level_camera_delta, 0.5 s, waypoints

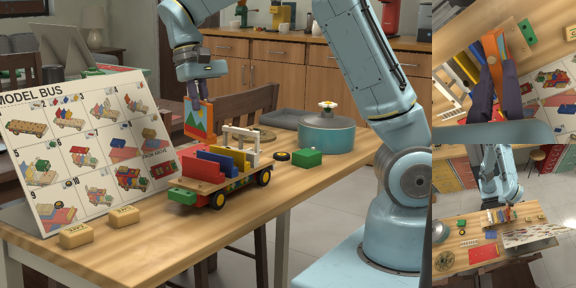R -36 252 1161, 19 94 -28, -84 0 -55, 11. Camera 485, 0 28 96, 100 0 0

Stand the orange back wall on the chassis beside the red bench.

R482570475500461500489
